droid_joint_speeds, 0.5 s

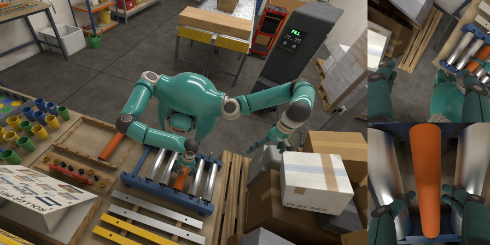R joints 103 18 -79 97 -90 85 10, 345 104 68, 1 -1 -100, 0 -100 1, 52, tips 0 -35 145, 12 34 147, -12 34 147. L joints 63 133 -28 117 -47 99 -43, 253 418 337, 0 0 -100, 45 -89 0, 126, tips 0 75 145, 12 -74 147, -12 -74 147. Torso joints 468. Base. Camera 789 137 930, -67 -12 -73, -31 94 12

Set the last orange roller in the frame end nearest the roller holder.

[0.08, 0.15, 0.12, 0.13, 0.13, 0.10, 0.01, 0.60, 0.000, 0.002, 0.000, 0.000, -0.003, 0.000, 0.000, -0.003, 0.000, -0.01, 0.00, 0.01, 0.00, 0.00, 0.00, 0.01, 0.00, 0.000, 0.000, 0.000, 0.000, 0.000, 0.000, 0.000, 0.000, 0.000, 0.000, 0.000, 0.000, 0.000]
